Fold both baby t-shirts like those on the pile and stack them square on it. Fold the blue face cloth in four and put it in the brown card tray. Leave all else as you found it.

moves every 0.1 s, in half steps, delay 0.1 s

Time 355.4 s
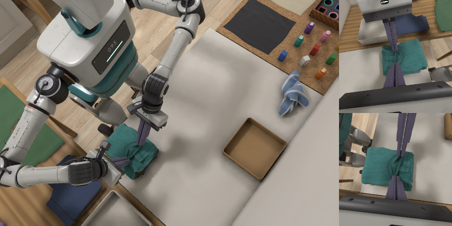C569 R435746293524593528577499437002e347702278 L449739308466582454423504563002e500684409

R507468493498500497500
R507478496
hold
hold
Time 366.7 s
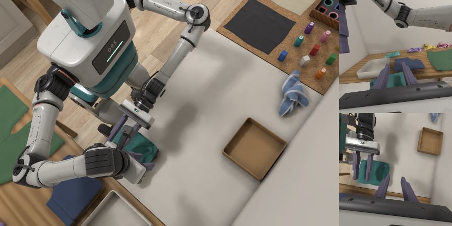C569 R461708285521596517580493440040e383684275 L426728301441519422420500560042e507701414

L551468529522500482500e517478539
L562470535523500484500e516480542
L569472540523502484500e514480541
L576472543523502484500
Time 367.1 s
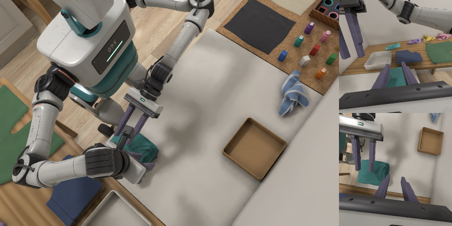C569 R461709285521596517580493440040e383684275 L438721308445539427420500560042e510694423

L582476548523500484500
L581480547521500485500
L550488528513500490500
L517498508
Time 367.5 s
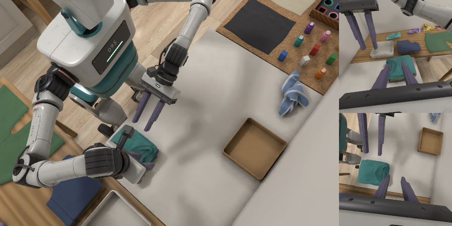C569 R461708285521596517580493440040e383684275 L455716318450556434420500560042e512688432

L500502500502500499500
hold
R501500502 L506500501502498499500
R506500506 L539496518506490499500
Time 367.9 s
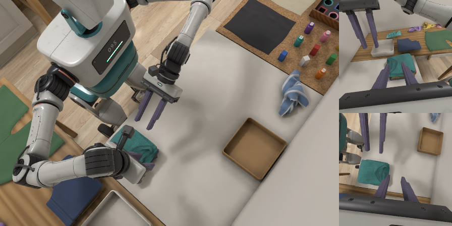C569 R461708285521596517580493440040e383684275 L456716318450558435420500560042e512687433

R513500513 L574492536511480495500
R516500518 L589492546513476494500
R514500519 L588494544515476493500
R515500521 L586496541516476495500
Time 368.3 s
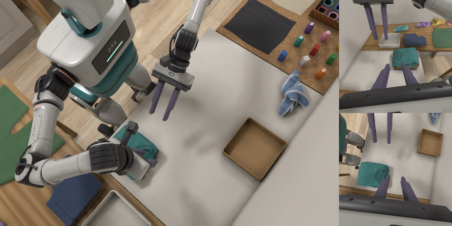C569 R463708287521596517580493440040e385683275 L469714325460563433413498550042e513683442

R519500523 L588496540516474495500e493470542
R519500523 L587498538515474493500e492470536
R519500523 L583498536515476493500e492476529
R521500527 L580500535515476493500
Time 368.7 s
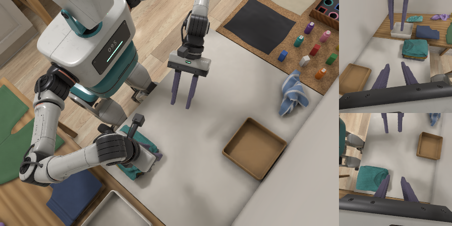C569 R467708293521596517580493440040e389682276 L491714335478573435405497530042e512677451

R522500529 L582498534515474493500
R522500529 L578498532516474495500
R524500527500502500500 L578500527514476496500
R525500529503508498500 L577502525510474496500
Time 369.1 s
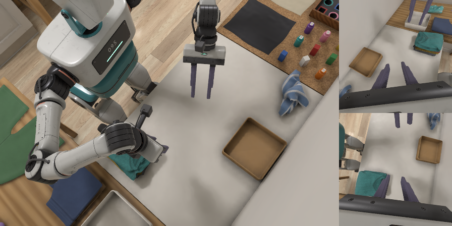C569 R472708299521596517580493440040e393681277 L508713342492580441401499511042e511673455

R526502531505512497500 L575506526506470499500
R527504533506514494500 L574508525503468501500
R532504532506516494500 L573510523503468501500
R534506536507516496500 L572514521503468501500
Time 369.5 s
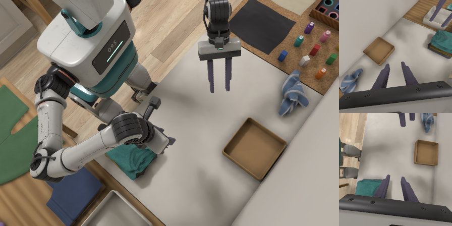C569 R478709306525595518573493432040e397681278 L525715348505583444401499489042e510672458

R535508537507514496500 L572516521503468501500e498494504
R537510536507514496500 L571520520503470501500e497494499
R539512537507514496500 L570522518503470501500
R541514540509516495500 L569526516503468501500
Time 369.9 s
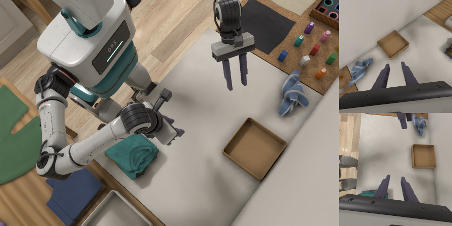C569 R486711314530593519565495424040e401681280 L541719352517584449406498466042e510672459

R542512542507516493500 L569528516503468501500
R542514542506514494500 L566530516504468500500
R546516544507514496500 L565532514504468500500
R548516543507514496500 L564534512502470499500
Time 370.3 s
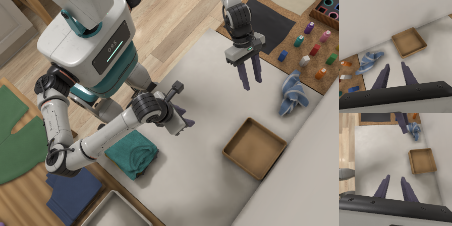C569 R496714323536591520556497417040e407682282 L556725356528586457417499444042e510672456

R549516545507516496500 L563536510502470499500
R548516548506516494500e533498519 L562538509503468501500
R546516544506514494500e528496518 L557534505503470501500
R528510527 L535520504502482499500
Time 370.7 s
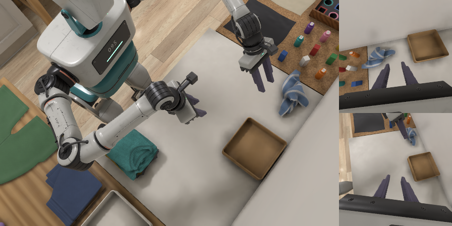C569 R507718334541589520545499411040e415682286 L570733358537587466433499426042e511675449

R510502508502502499500
L500500500
hold
hold
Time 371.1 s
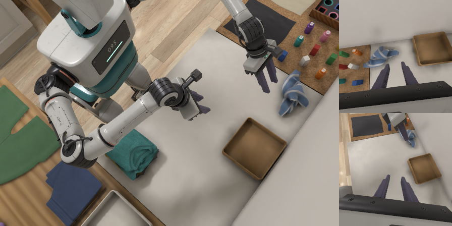C569 R509718336542588520543500410040e418682288 L573735358539587468437500423042e511676446

hold
L535504526
L569510547
L577518551
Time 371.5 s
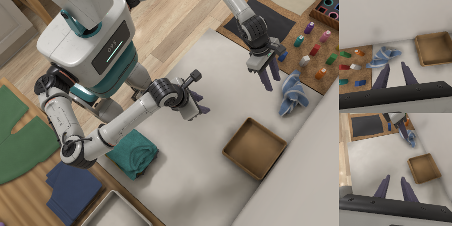C569 R509718336542588520544500410040e418682288 L575735360539586468437500423042e512677447

L567522543
L554526535
L546532528
L538542519
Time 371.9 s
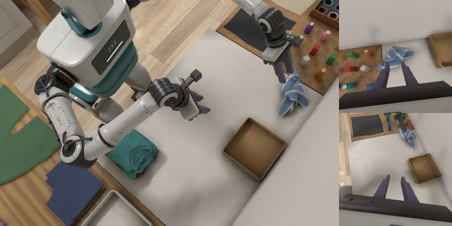C569 R509718336542588520544500410040e418682288 L591741371539587468437500423042e514683447

L531550512
L523556507
L515556505
L508550502
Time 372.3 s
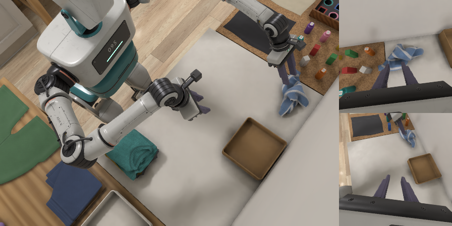C569 R509718336542588520544500410040e418682288 L597752373539587468437500423042e515690445

L503542501
L500532500
L500522500500500500497
L498512501
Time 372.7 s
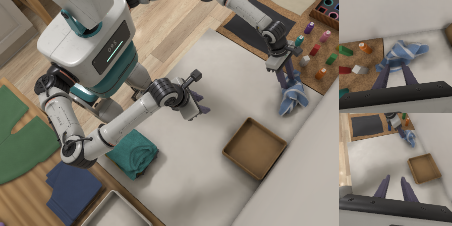C569 R509718336542588520544500410040e418682288 L598760373539586468437500423042e516695444

hold
L500500500500500500496
L500500500500500500490
hold
